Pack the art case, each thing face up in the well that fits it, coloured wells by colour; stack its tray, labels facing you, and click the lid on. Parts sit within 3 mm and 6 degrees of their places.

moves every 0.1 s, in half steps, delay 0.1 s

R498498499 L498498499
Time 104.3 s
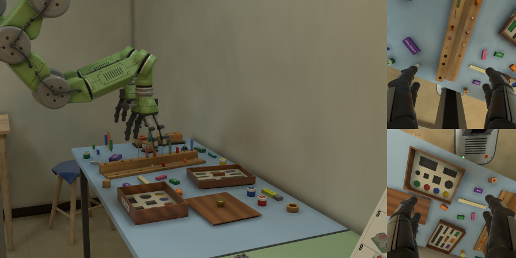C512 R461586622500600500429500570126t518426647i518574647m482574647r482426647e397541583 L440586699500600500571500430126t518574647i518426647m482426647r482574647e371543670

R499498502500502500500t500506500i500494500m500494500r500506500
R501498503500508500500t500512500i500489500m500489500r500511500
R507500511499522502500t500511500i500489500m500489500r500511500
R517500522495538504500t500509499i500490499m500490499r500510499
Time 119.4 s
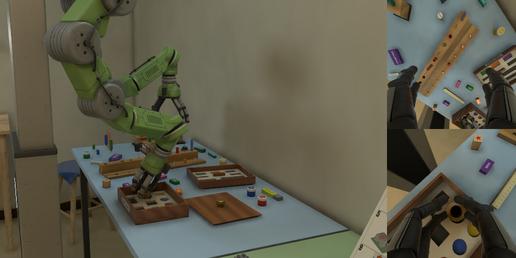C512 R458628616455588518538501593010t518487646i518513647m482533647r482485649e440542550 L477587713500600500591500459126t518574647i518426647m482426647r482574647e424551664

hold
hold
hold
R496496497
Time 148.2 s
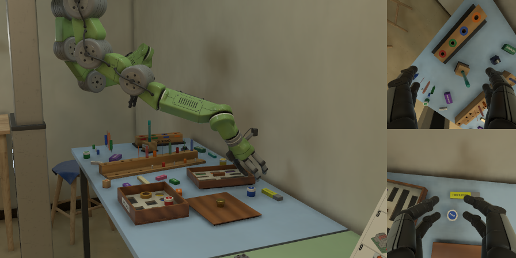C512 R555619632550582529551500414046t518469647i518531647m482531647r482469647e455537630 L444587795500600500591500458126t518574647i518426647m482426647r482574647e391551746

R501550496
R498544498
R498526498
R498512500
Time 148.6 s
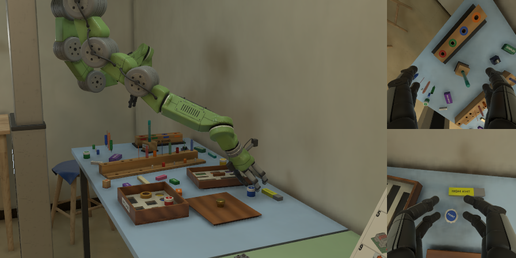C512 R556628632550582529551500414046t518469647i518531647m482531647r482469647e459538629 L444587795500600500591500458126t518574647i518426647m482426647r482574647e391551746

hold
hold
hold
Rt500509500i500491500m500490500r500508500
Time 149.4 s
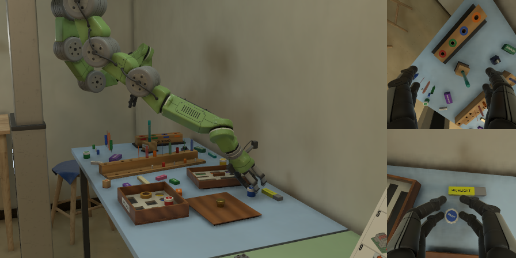C512 R556628632550582529550500414019t518486647i518521648m482521648r482479648e460538629 L444587795500600500591500458126t518574647i518426647m482426647r482574647e391551746

Rm500487498r500513498
Rr500513497
Rm500488497
hold
hold
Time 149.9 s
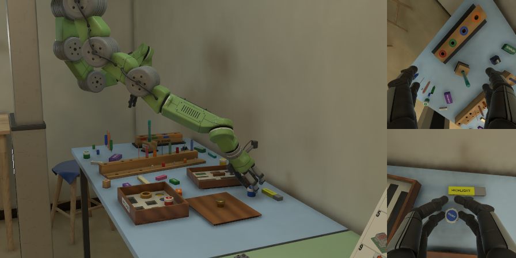C512 R556628632550582529550500414010t518487647i518513647m482520649r482480649e460538628 L444587795500600500591500458126t518574647i518426647m482426647r482574647e391551746

R490492498
R476484496500496498500
R449462488501488496500
R418442481499480496500
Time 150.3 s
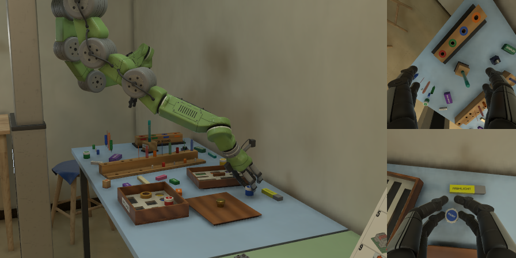C512 R551625631550581531554499416010t518487647i518513647m482520649r482480649e452540629 L444587795500600500591500458126t518574647i518426647m482426647r482574647e391551746

R393436475499474494500
R377444473499470492500
R373466472501468492500
R375486472501468492500
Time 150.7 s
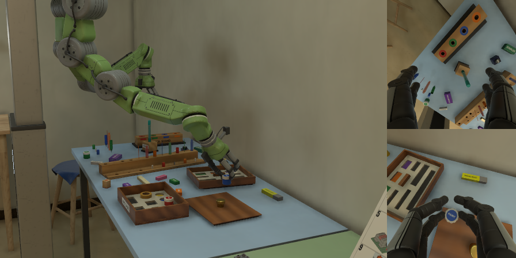C512 R526613625547579539570495428010t518487647i518513647m482520649r482480649e429542631 L444586795500600500591500459126t518574647i518426647m482426647r482574647e391551746

R375496470501468492500
R373500470501468492500
R373502470501468494500
R375502472503468494500
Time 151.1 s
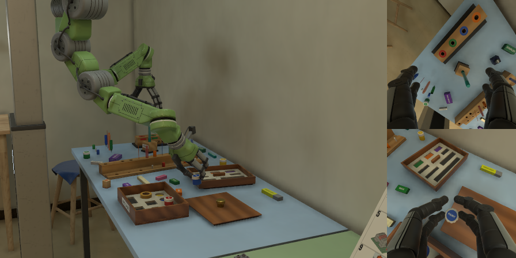C512 R499613619541576550583490446010t518487647i518513647m482520649r482480649e417542635 L444587795500600500591500458126t518574647i518426647m482426647r482574647e391551746

R387500474503472494500
R404502477503476494500
R438502484503482496500
R469502493
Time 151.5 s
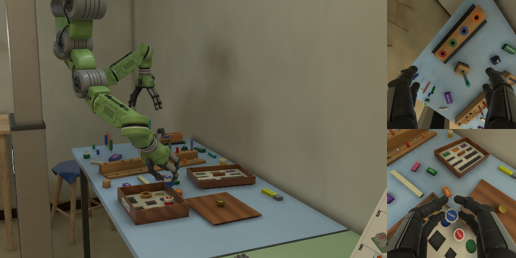C512 R479613615536574557591487460010t518487647i518513647m482520649r482480649e414541637 L444587795500600500591500458126t518574647i518426647m482426647r482574647e391551746

R486500496500496502500
R492500499
hold
hold
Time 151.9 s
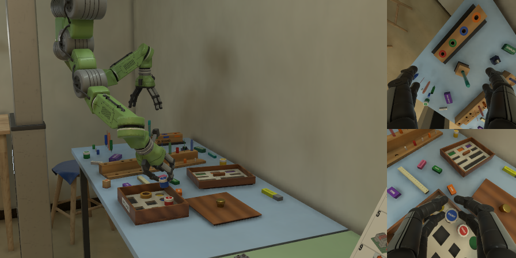C512 R477613614534574558592488462010t518487647i518513647m482520649r482480649e414541637 L444587795500600500591500458126t518574647i518426647m482426647r482574647e391551746

hold
R498502498
R498508498
R499522496
R499534496
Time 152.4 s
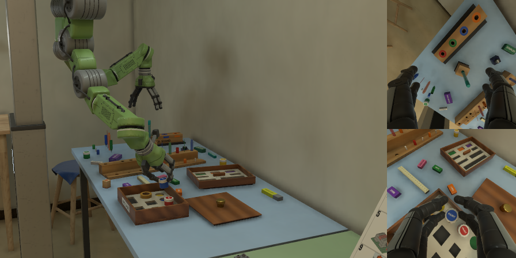C512 R477615614534574558592488462010t518487647i518513647m482520649r482480649e414542636 L444587795500600500591500458126t518574647i518426647m482426647r482574647e391551746

R499538496
R498538498
R498528498
R498514500
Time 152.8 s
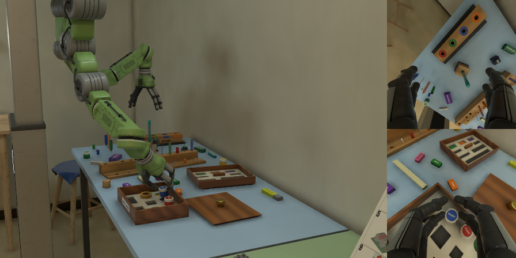C512 R477623614534574558592488462010t518487647i518513647m482520649r482480649e416544634 L444587795500600500591500458126t518574647i518426647m482426647r482574647e391551746

R496504499
R494502499
R494500497
hold
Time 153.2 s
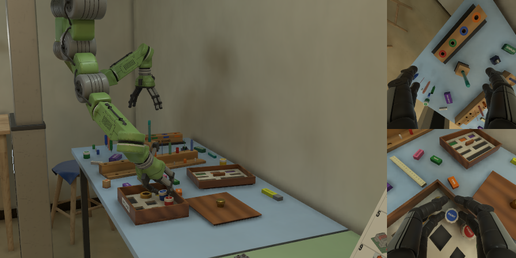C512 R477624613534574558592488462010t518487647i518513647m482520649r482480649e416545634 L444587795500600500591500458126t518574647i518426647m482426647r482574647e391551746

R498502500497500504500
R500504502497500508500
R504502503496500510500
R504502501496500510500
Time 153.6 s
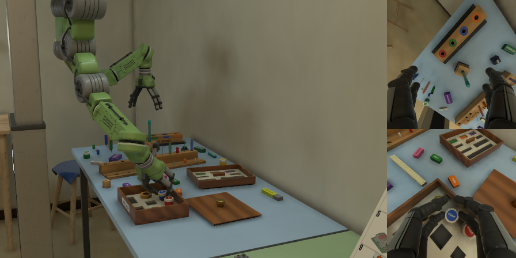C512 R477625614531576557592490462010t518487647i518513647m482521649r482480649e416545634 L444587795500600500591500458126t518574647i518426647m482426647r482574647e391551746

R502500500497500506500
hold
hold
Ri500502500m500506500r500497500
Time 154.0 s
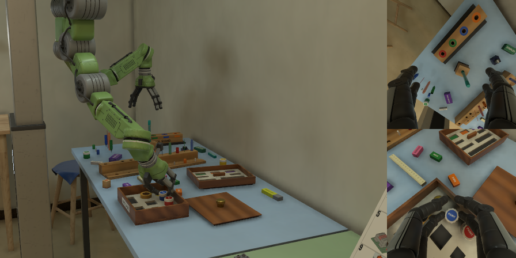C512 R478625614529578556592493462010t518487647i518513647m482520649r482480649e416544634 L444587795500600500591500458126t518574647i518426647m482426647r482574647e391551746

Rm500509500r500495500
Rm500511500r500494500
Rm500505500r500497500
R498500500m500499499r500500499
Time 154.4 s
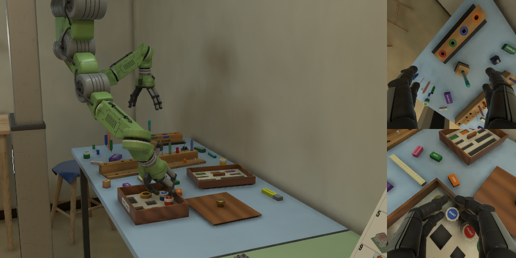C512 R478625614529578556592493462012t518487647i518515647m482529649r482475648e416544634 L444587795500600500591500458126t518574647i518426647m482426647r482574647e391551746

Rm500496498r500501498
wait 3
R498494500t500494500i500505500m500493499r500505499
R498486500t500488500i500510500m500499500r500499500
R502466502t500488500i500511500m500501500r500497500
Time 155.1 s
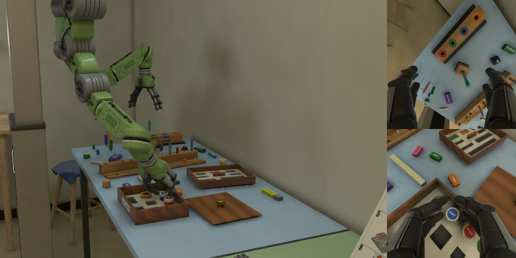C512 R478625614529578555592493462017t518484647i518517647m482523647r482478647e416544634 L444587795500600500591500458126t518574647i518426647m482426647r482574647e391551746

R509444507r500496500
R531426521500498502500
R559416536498498502500e501482506
R586414556496498501500
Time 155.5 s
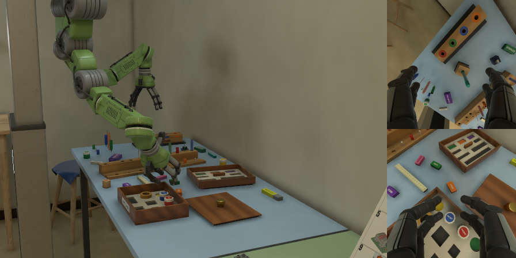C512 R483612617528579555593493463036t518474647i518526647m482525647r482474647e415540636 L444587795500600500591500458126t518574647i518426647m482426647r482574647e391551746

R604422571497498504500
R611438580497498504500
R609458582496498501500
R601478582496498501500
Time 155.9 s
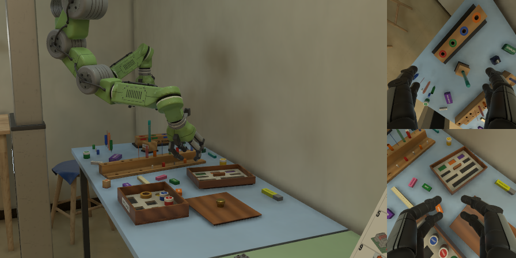C512 R505597632524582552593495464037t518474647i518526647m482526647r482474647e423537634 L444587795500600500591500458126t518574647i518426647m482426647r482574647e391551746

R590492583496500501500
R580496585496500501500
R572498586494498501500
R562498584494498501500
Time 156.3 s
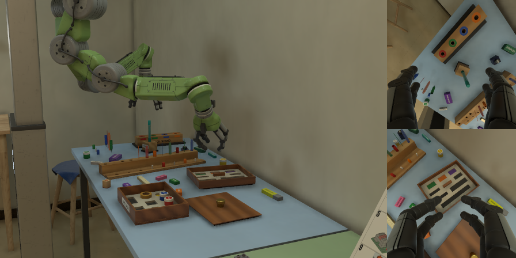C512 R524595650522584549594495466037t518474647i518526647m482526647r482474647e436535635 L444587795500600500591500458126t518574647i518426647m482426647r482574647e391551746

R554498585493498503500
R544500584493500503500
R537498585494500501500
R527498585496498501500
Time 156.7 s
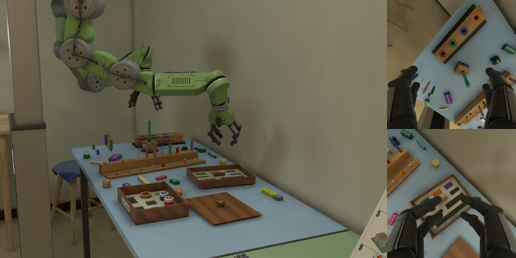C512 R535596669519588545594496467037t518474647i518526647m482526647r482474647e447533641 L444587795500600500591500458126t518574647i518426647m482426647r482574647e391551746

R519498586495498503500
R509498586493498503500
R501498587494498501500
R490498588494498501500
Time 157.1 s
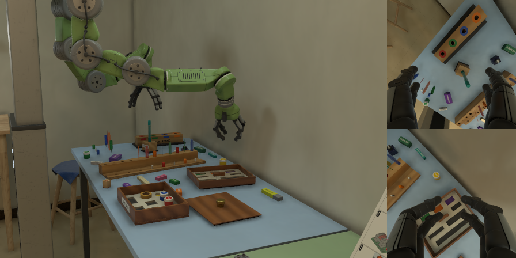C512 R538596690516590540595497469037t518474647i518526647m482526647r482474647e453530648 L444587795500600500591500458126t518574647i518426647m482426647r482574647e391551746

R482496588494498501500
R472498589495498503500
R464500588495498503500
R458498589493498503500
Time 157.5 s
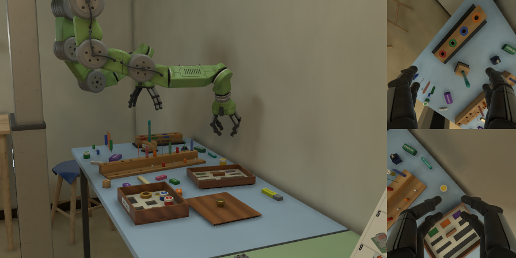C512 R533596709514592536596497471037t518474647i518526647m482526647r482474647e454528657 L444587795500600500591500458126t518574647i518426647m482426647r482574647e391551746

R448498589493498503500
R440498588495498503500
R432498589495498503500e480500539
R421500589493498503500e475500541
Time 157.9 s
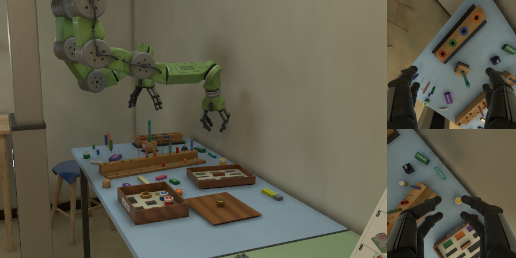C512 R523596726511594532596498472037t518474647i518526647m482526647r482474647e450527665 L444587795500600500591500458126t518574647i518426647m482426647r482574647e391551746

R413504590493498503500e473498542
R405520590495498503500e473500542
R397538591495498503500e473504546
R398560583495498503500
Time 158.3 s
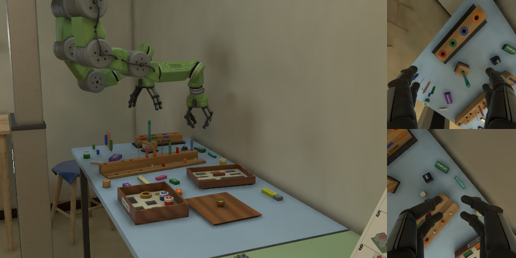C512 R503599746509596528596499473037t518474647i518526647m482526647r482474647e444527675 L444587795500600500591500458126t518574647i518426647m482426647r482574647e391551746

R404574572495498503500
R430572550
R457562530
R480540509
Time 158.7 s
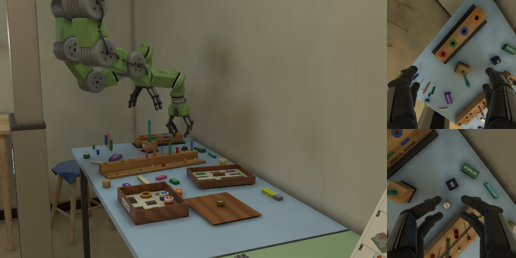C512 R486614760507597524597499474037t518474647i518526647m482526647r482474647e441529684 L444587795500600500591500458126t518574647i518426647m482426647r482574647e391551746

R494518499
R501504496500500500500
R501502496
hold
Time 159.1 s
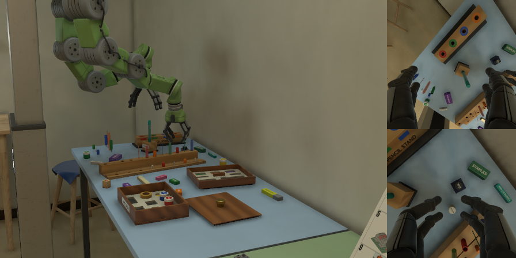C512 R484618761507597524597500474037t518474647i518526647m482526647r482474647e441530685 L444587795500600500591500458126t518574647i518426647m482426647r482574647e391551746

hold
hold
hold
hold
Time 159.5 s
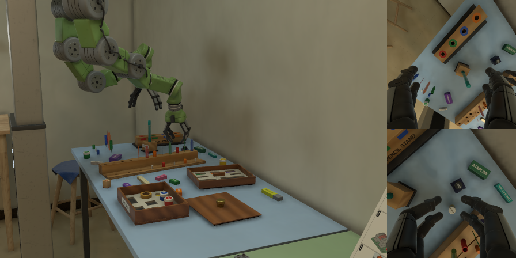C512 R484619761507597524597500474037t518474647i518526647m482526647r482474647e441530685 L444587795500600500591500458126t518574647i518426647m482426647r482574647e391551746

hold
R499498496
R499496496
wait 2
R499500496
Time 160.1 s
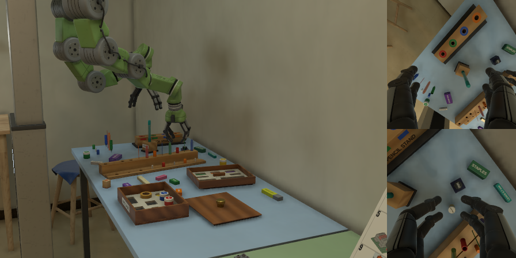C512 R484618761507597524597499474037t518474647i518526647m482526647r482474647e441530684 L444587795500600500591500458126t518574647i518426647m482426647r482574647e391551746

hold
R499504496
R499510496
R499526496
R501546494
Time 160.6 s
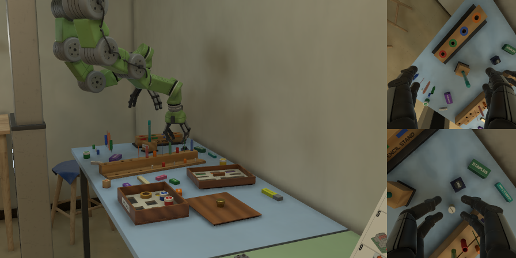C512 R485620760507597525597500474037t518474647i518526647m482526647r482474647e441530685 L444587795500600500591500458126t518574647i518426647m482426647r482574647e391551746

R499550494
R499534496
R498516498
hold
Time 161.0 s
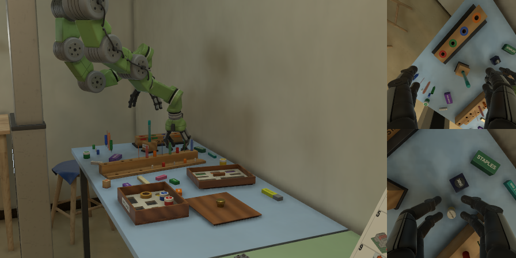C512 R485629760507597524597500474037t518474647i518526647m482526647r482474647e443531688 L444587795500600500591500458126t518574647i518426647m482426647r482574647e391551746

hold
R499498496
hold
Rt500513500i500491501m500492502r500507502
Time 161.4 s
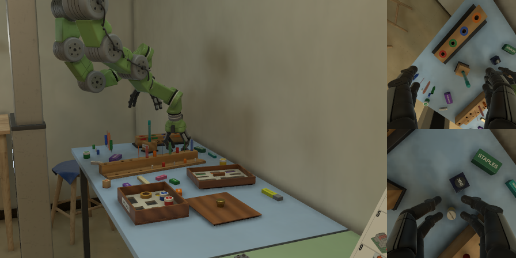C512 R485630760507597524597499474037t518474647i518526647m482526647r482474647e443531688 L444587795500600500591500458126t518574647i518426647m482426647r482574647e391551746

Rm500492502
Ri500490500m500491500r500509501
Ri500492499m500488498r500511499
Rm500489498r500512498
